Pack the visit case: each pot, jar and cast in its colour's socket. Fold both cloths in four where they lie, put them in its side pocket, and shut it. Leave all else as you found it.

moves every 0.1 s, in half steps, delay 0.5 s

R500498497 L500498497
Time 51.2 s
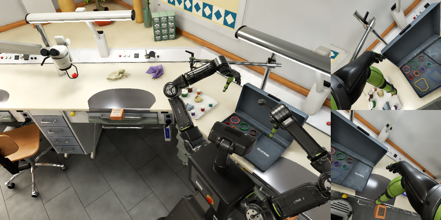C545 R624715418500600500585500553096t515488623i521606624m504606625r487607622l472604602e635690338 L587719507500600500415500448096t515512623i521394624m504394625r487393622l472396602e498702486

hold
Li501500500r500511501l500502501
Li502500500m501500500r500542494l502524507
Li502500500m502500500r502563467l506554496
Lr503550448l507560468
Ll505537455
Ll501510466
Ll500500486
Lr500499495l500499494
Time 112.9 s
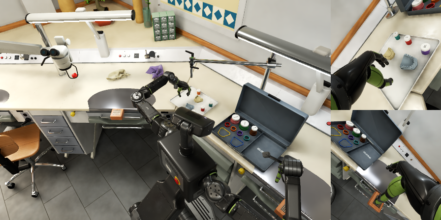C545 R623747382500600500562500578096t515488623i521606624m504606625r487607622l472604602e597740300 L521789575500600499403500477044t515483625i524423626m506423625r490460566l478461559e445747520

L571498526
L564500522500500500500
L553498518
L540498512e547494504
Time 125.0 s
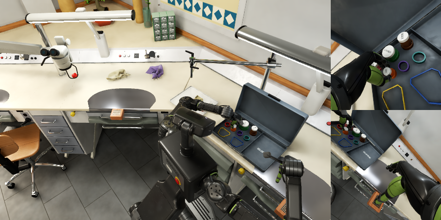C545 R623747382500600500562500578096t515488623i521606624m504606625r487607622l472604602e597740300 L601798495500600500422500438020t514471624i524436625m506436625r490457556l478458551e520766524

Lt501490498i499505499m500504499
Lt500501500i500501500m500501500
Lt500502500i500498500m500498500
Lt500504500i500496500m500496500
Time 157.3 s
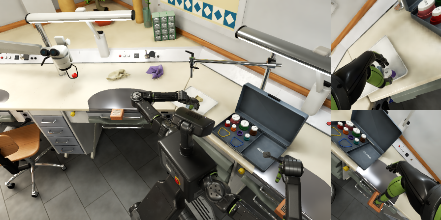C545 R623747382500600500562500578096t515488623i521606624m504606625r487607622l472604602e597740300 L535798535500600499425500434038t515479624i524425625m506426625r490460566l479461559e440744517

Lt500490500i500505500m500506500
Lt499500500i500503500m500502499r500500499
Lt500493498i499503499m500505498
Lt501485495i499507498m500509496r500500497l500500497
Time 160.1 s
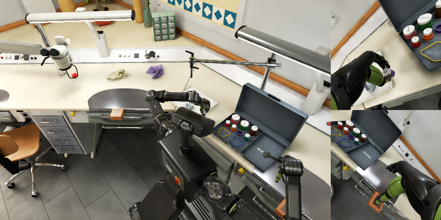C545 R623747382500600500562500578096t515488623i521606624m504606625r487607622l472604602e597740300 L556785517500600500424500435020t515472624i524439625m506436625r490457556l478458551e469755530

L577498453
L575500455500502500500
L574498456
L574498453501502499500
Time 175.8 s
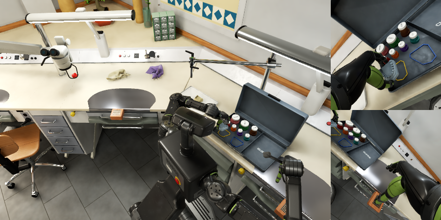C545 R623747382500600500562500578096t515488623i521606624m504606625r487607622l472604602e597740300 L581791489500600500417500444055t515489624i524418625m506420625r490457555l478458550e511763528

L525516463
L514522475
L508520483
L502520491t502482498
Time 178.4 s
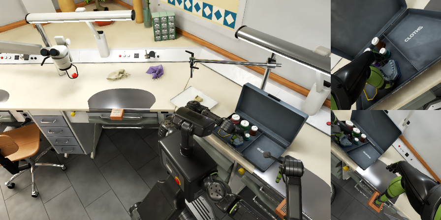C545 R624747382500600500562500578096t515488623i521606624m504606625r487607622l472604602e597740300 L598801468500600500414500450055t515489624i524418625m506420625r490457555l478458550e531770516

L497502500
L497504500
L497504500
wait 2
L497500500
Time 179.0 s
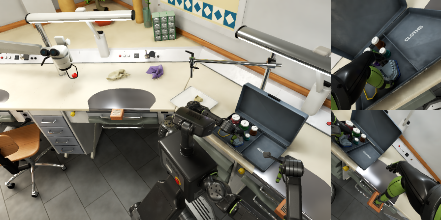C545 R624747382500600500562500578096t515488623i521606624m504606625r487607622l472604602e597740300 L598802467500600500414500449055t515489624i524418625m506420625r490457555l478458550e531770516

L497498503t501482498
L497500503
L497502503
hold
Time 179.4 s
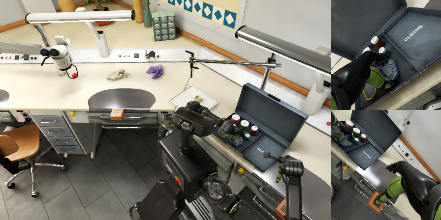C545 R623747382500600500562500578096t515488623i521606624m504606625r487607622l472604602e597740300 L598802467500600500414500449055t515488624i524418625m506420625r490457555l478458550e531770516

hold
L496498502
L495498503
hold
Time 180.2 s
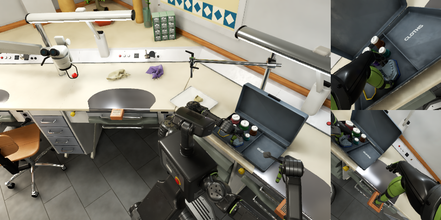C545 R624747382500600500562500578096t515488623i521606624m504606625r487607622l472604602e597740300 L598802468500600500414500449055t515489624i524418625m506420625r490457555l478458550e531770516

Lt500503500i500497500m500497500
Lt500504500i500495500m500495500
Lt500504500i500495500m500494500r500502504l501502503
L497498500t500502500i500498500l500501503
Lm500498500r500502507l501502506
Lr500500504l500501503
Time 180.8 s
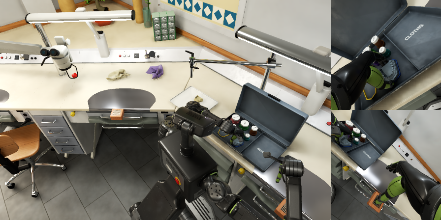C545 R623747382500600500562500578096t515488623i521606624m504606625r487607622l472604602e597740300 L598803468500600500414500449058t515490624i524417625m506419626r490457555l478458550e531770516

Lr500500502l501502503
Lr500500502l501501503
hold
Lr500500502
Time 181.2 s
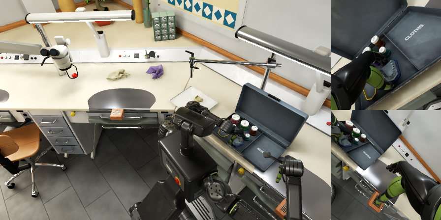C545 R624747382500600500562500578096t515488623i521606624m504606625r487607622l472604602e597740300 L598802468500600500414500449067t515494624i524412625m506413626r490459559l478459553e531770516

Lr500500502
L497492500l500500501
L497486500r500501501
L499478501
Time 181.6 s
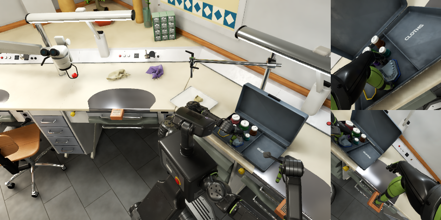C545 R624747382500600500562500578096t515488623i521606624m504606625r487607622l472604602e597740300 L598802468500600500414500449067t515494624i524412625m506413626r490459563l479461558e531770516

L497472503
L493464507
L485462516t500501500i500499500m500498500e491476513
L474464533e472476526
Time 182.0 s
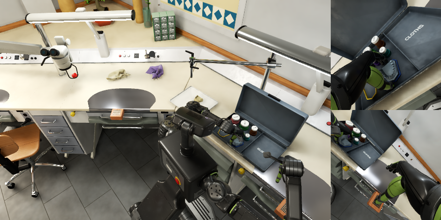C545 R624747382500600500562500578096t515488623i521606624m504606625r487607622l472604602e597740300 L598801468500600500414500449067t515494624i524412625m506413626r490459566l479461560e531770516

L459470546t500502500
L447482557500502500500
L438492563i500499500
L436496566
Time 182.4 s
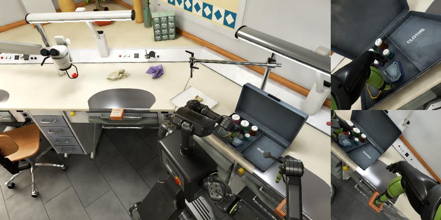C545 R624747382500600500562500578096t515488623i521606624m504606625r487607622l472604602e597740300 L597795470500600500414500449067t515494624i524412625m506412626r490460566l479461560e531766517

L434496565500502500500m500499500
L436496563
L434496565t500501500i500499500e391482520
L436498566e390476512
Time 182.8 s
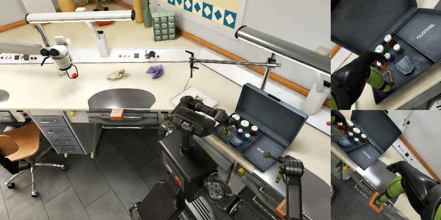C545 R623747382500600500562500578096t515488623i521606624m504606625r487607622l472604602e597740300 L587791481500600500413500450070t515496624i524411625m506411626r490460566l479461560e517764525

L436496566500502500500m500499500
L436496563
L436496563t500501500i499499500m500499500
L436496566
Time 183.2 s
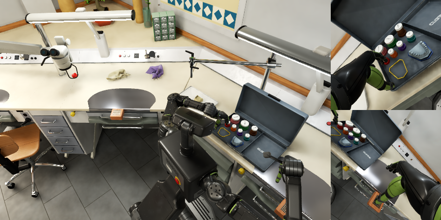C545 R623747382500600500562500578096t515488623i521606624m504606625r487607622l472604602e597740300 L573790495500600500413500451071t515496624i524411625m506410626r490460566l479461560e494762531

L436496566500502500500i500499500m500499500
L437496564
L437496564
L440498567
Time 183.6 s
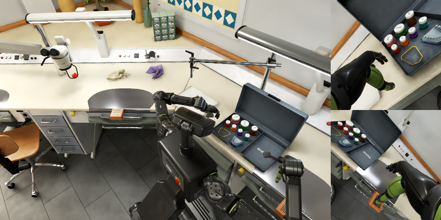C545 R623747382500600500562500578096t515488623i521606624m504606625r487607622l472604602e597740300 L560790509500600500412500452072t515497624i524410625m506409626r490460566l479461560e470756530

L443500570
L448502574
L450504574
L450504574
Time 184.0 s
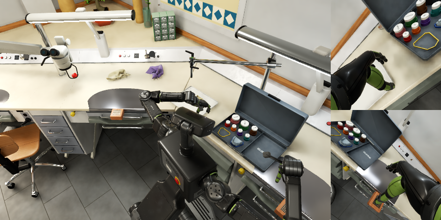C545 R623747382500600500562500578096t515488623i521606624m504606625r487607622l472604602e597740300 L546790523500600500412500453074t515497624i524409625m506409626r490460566l479461560e449748522

L450504574500502500500e479492481
L450504574e485498487
L450502574e488498489
L452504572e494500495
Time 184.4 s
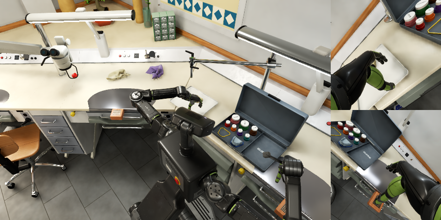C545 R623747382500600500562500578096t515488623i521606624m504606625r487607622l472604602e597740300 L535790539500600500412500453074t515497624i524409625m506409626r490460566l479461560e438741515

L456506573
L479512578
L502520579
L519524578
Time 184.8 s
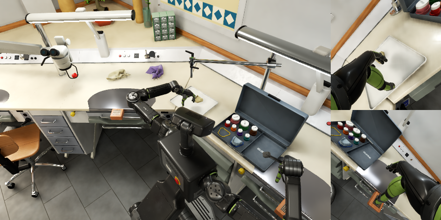C545 R623747382500600500562500578096t515488623i521606624m504606625r487607622l472604602e597740300 L524791555500600500412500453074t515497624i524409625m506409626r490460566l479461560e434740511

L525522574
L540516554
L553512534
L561508525
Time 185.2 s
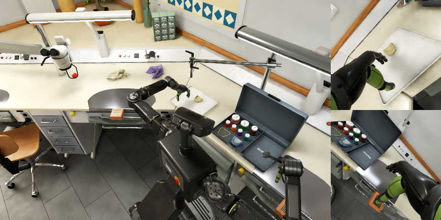C545 R623747382500600500562500578096t515488623i521606624m504606625r487607622l472604602e597740300 L519794572500600500412500453074t515497624i524409625m506409626r490460566l479461560e438743515

L559508521
L550508510
L540506498
L532504485
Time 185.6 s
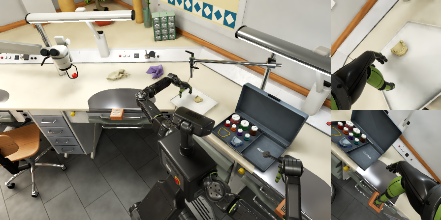C545 R623747383500600500562500578096t515488623i521606624m504606625r487607622l472604602e597740300 L527798584500600499412500453074t515497624i524409625m506409626r490460566l479461560e450749523

L526502480
L519500482
L512500489
hold
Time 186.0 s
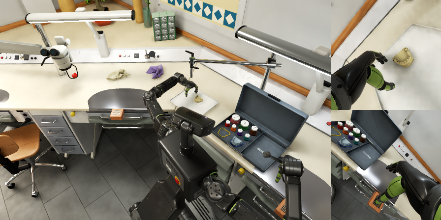C545 R623747383500600500562500578096t515488623i521606624m504606625r487607622l472604602e597740300 L538801587500600500412500453074t515497624i524409625m506409626r490460566l479461560e459753527

hold
hold
hold
hold
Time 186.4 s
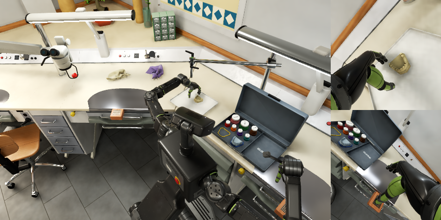C545 R623747382500600500562500578096t515488623i521606624m504606625r487607622l472604602e597740300 L542801584500600500412500453074t515497624i524409625m506409626r490460566l479461560e461754528

L500498497
L501498496
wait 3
L501498496
L505500491
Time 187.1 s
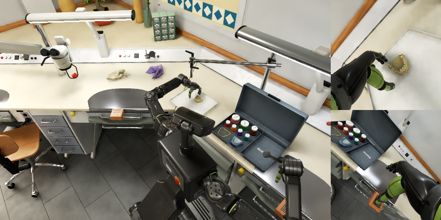C545 R623747383500600500562500578096t515488623i521606624m504606625r487607622l472604602e597740300 L542801584500600500412500453074t515497624i524409625m506409626r490460566l479461560e461754528

L508502485
L510502482
L512502481
L513504479m500501500
L512504481
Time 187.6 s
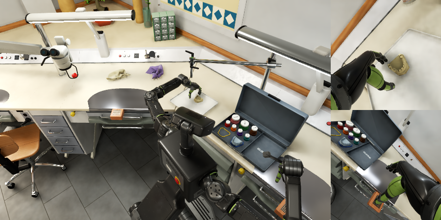C545 R623747383500600500562500578096t515488623i521606624m504606625r487607622l472604602e597740300 L543802583500600500412500453074t515497624i524409625m506409626r490460566l479461560e461754528

L512502481t500499500i500501500
L508500485
L504500490
L501500496
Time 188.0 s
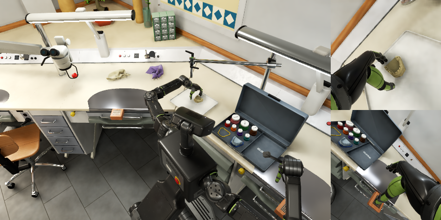C545 R623747383500600500562500578096t515488623i521606624m504606625r487607622l472604602e597740300 L545803579500600500412500453074t515497624i524409625m506409626r490460566l479461560e460754528

hold
Lt500494500i500506500m500506500
Lt500488500i500512500m500512500
Lt500489500i500512500m500512500
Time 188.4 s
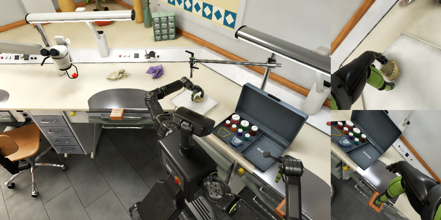C545 R623747383500600500562500578096t515488623i521606624m504606625r487607622l472604602e597740300 L547803576500600500412500453072t515497624i524410625m506409626r490460566l479461560e460754527

Lt500489500i500503500m500512500
Lt501497500m500499500
Lt501490499i499504499m500501498r500499498l500499498
Lt502483498i499508499m500505498r500500497l501500497
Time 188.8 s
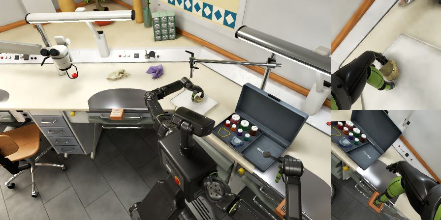C545 R623747383500600500562500578096t515488623i521606624m504606625r487607622l472604602e597740300 L547804576500600500412500453061t515491624i524416625m506415626r490460566l479461560e460754527

Li499509499r500500497l501499497
Lt501483497i499512499m500509498r500500497l501499497
L500496497t501483498r500500497
Lr500500497l500500498
Lt501482498r500499497l500500498
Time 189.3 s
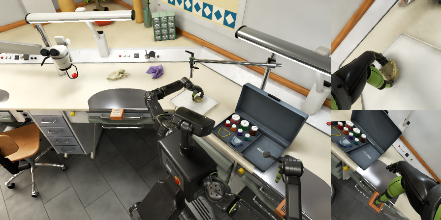C545 R623747383500600500562500578096t515488623i521606624m504606625r487607622l472604602e597740300 L547804576500600500412500453054t515488624i524417625m506420625r490459564l479461558e460754527

hold
Lm499508499r500499497l500499498
L497494500
L495492503
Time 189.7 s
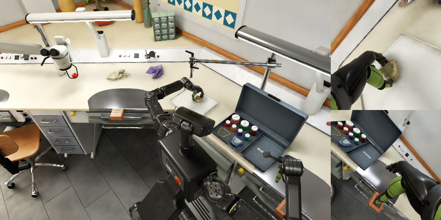C545 R623747383500600500562500578096t515488623i521606624m504606625r487607622l472604602e597740300 L547804576500600500412500453054t515488624i524418625m507421625r490460561l479460555e460754527

L489488503r500499499l500499499
L482484502
L466484499
L452486494
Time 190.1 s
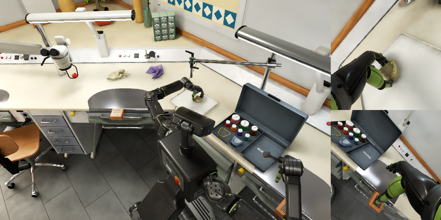C545 R623747383500600500562500578096t515488623i521606624m504606625r487607622l472604602e597740300 L547803576500600500412500453054t514488624i524418625m506421625r490459557l478459552e460754527

L444490493
L444490490
L445488475
L445484456
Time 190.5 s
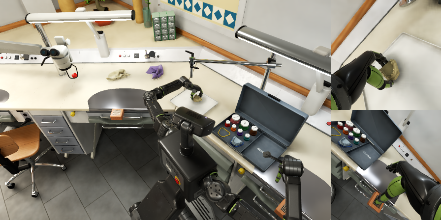C545 R623747383500600500562500578096t515488623i521606624m504606625r487607622l472604602e597740300 L543801577500600500412500453054t514488624i524418625m506421625r490458557l478458551e457753526

L450482445e441472461
L460480440e450474460
L486478431e466476469
L513478423e478488480
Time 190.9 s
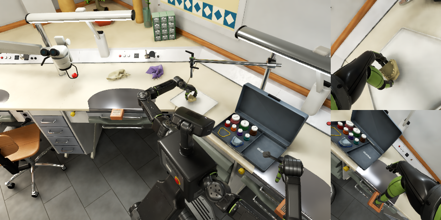C545 R623747383500600500562500578096t515488623i521606624m504606625r487607622l472604602e597740300 L531800574500600500412500453054t514488624i524418625m506421625r490458557l478458551e447747521

L527476419e487494488
L531478420
L541486424
L551492428
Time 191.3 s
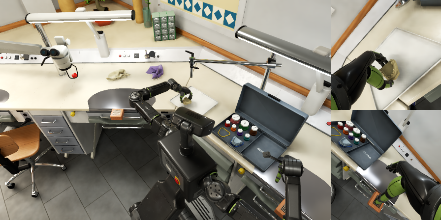C545 R623747382500600500562500578096t515488623i521606624m504606625r487607622l472604602e597740300 L523796561500600500412500453054t514488624i524418625m506421625r490458556l478458551e436741513

L557494430500498500500
L558496432
L557496430
L557494430497498500500
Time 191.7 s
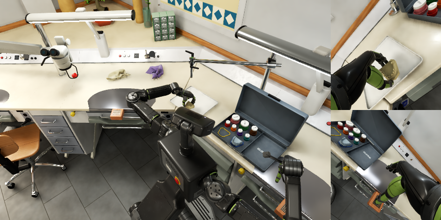C545 R623747382500600500562500578096t515488623i521606624m504606625r487607622l472604602e597740300 L529792544500600500412500453054t514488624i524418625m506421625r490458556l478458551e435740512

L557494430
L557494430
L557496436
L559500440500498500500
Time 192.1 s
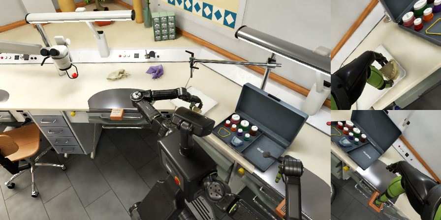C545 R623747382500600500562500578096t515488623i521606624m504606625r487607622l472604602e597740300 L541791529500600500412500452054t514488624i524418625m506421625r490458556l478458551e443745519

L559502446
L561502450e603528517
L561502453e597522512
L560502451e595520505
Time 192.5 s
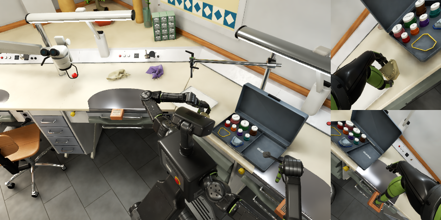C545 R623747382500600500562500578096t515488623i521606624m504606625r487607622l472604602e597740300 L553790514500600500413500452054t514488624i524418625m506421625r490458556l478458551e460753527

L560502451
L555506453
L540512458
L525518466
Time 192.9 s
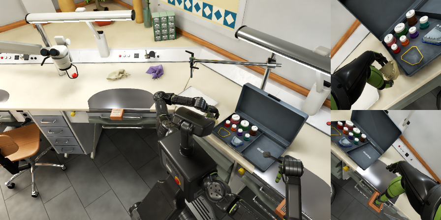C545 R623747382500600500562500578096t515488623i521606624m504606625r487607622l472604602e597740300 L567791503500600500413500451054t514488624i524418625m506421625r490458556l478458551e481760532

L513520477
L506522484
L502522491
L500518497
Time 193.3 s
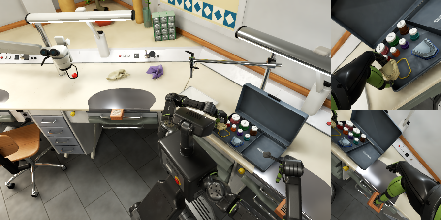C545 R624747382500600500562500578096t515488623i521606624m504606625r487607622l472604602e597740300 L578793493500600500413500451054t514488624i524418625m506421625r490458556l478458551e500764530

L497514500
L497508500
L497502500
hold
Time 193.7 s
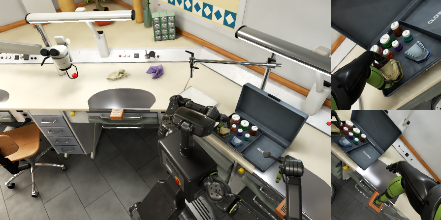C545 R623747382500600500562500578096t515488623i521606624m504606625r487607622l472604602e597740300 L581798489500600500413500451054t514488624i524418625m506421625r490458556l478458551e504767529

hold
hold
hold
L496498502
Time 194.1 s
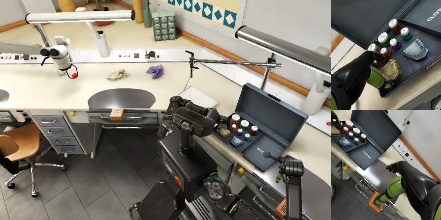C545 R623747382500600500562500578096t515488623i521606624m504606625r487607622l472604602e597740300 L581800489500600500413500451054t514488624i524418625m506421625r490458556l478458551e503768528

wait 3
L497500503
L499502504
L497504503
L497504500500502500500
L497504500
L499504501
